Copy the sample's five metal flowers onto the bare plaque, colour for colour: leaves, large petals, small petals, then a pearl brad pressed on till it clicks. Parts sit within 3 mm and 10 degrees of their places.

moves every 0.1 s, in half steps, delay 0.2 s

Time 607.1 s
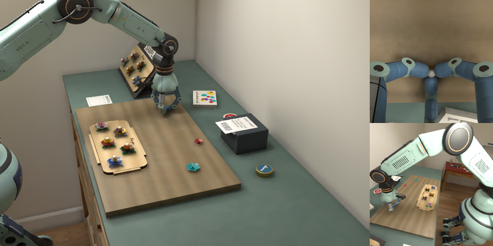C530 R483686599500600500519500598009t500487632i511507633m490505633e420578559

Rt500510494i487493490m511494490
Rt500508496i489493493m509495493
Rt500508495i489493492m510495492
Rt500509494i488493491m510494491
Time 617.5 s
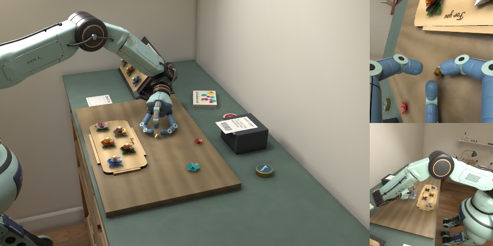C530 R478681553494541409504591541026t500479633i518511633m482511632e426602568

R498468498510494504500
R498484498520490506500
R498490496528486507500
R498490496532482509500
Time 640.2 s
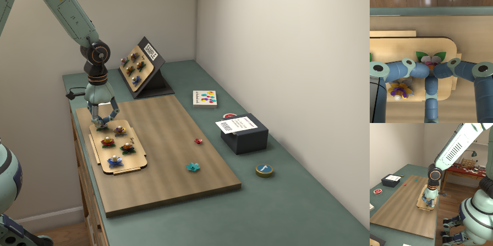C530 R432678563500600500519500598006t500488632i510506632m492505632e389544537

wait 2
R500504500
R500506500t500510494i487492490m512493490
R500504500t500503498i495497497m504497497
Rt500499500i501500500m499500500
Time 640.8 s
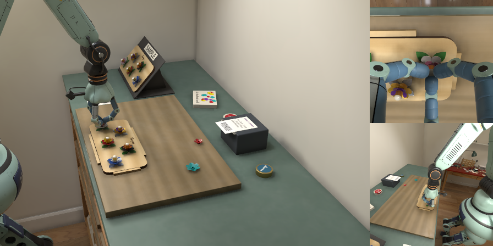C530 R432679563500600500519500598006t500488632i510506632m492505632e390544537

Rt500496500i503501500m497502500
Rt500494500i505503500m495503500
Ri506503500m492504500
Ri504502500m494503500
hold
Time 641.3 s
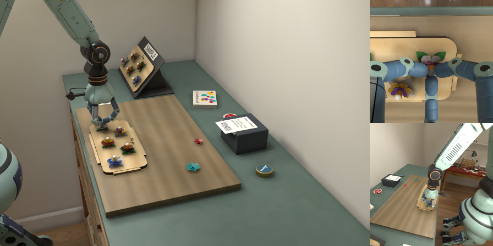C530 R432679563500600500519500598014t500483632i513508632m489507632e390544537

hold
hold
hold
R500476496
R502446488t500494500i505503500m495503500
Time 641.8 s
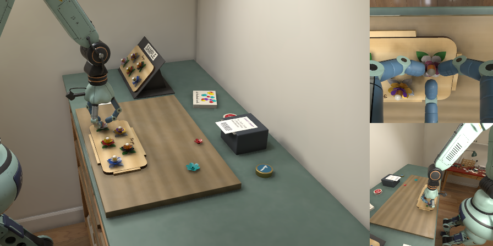C530 R432679563500600500519500598021t500482632i516509632m484509632e390544537

R509426470t500485503i516509506m485509506
R515414450t500481510i522512513m479512513
R517412438t500476514m483510512
R519414434i512507507m487507508
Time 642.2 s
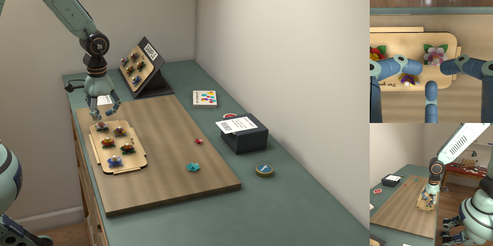C530 R434667558500600500519500598041t500472634i525514636m475514636e379538530

R519418434i506504503
R519420436t500496501
R517436446t500500499
R513456462
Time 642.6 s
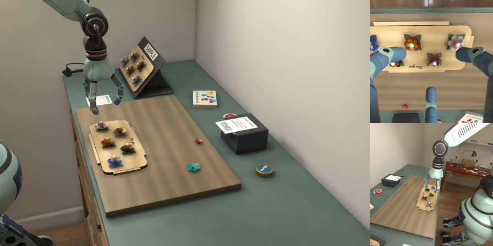C530 R438645542500600500519499598080t500452647i541524647m459523647e367535523

R506476480
hold
R500500500500500500500
hold
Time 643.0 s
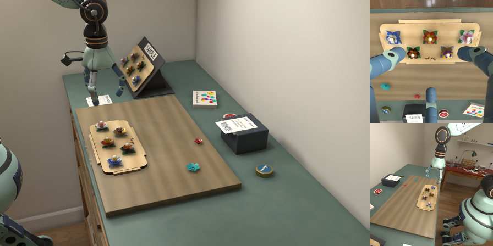C530 R440639537500600500519500598080t500452646i542524647m458524647e364534523

hold
hold
hold
hold
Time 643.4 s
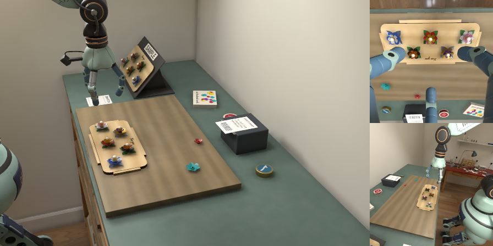C530 R440639537500600500519500598080t500452646i542524647m458524647e364534523

hold
hold
hold
hold
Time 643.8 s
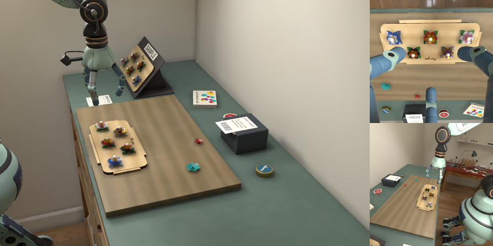C530 R440639537500600500519500598080t500452646i542524647m458524647e364534523

hold
hold
hold
hold
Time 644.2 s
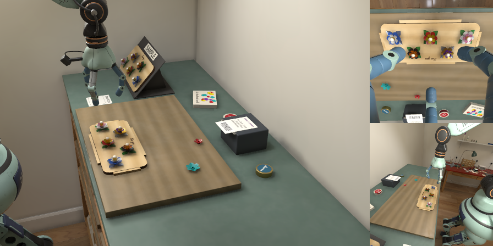C530 R440639537500600500519500598080t500452646i542524647m458524647e364534523

done
